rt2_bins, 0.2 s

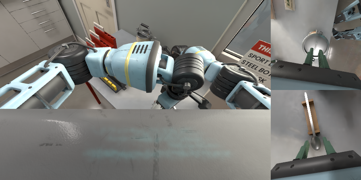R 645 -181 25, 26 27 -93, 73 -69 0, 46. L 275 -126 204, 0 0 -100, -61 79 0, 18. Base. Camera 91 0 622, 54 0 -84, 0 -100 0

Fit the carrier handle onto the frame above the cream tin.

0 128 128 128 128 128 128 241 128 128 128 128 128 128 214 128 128 128
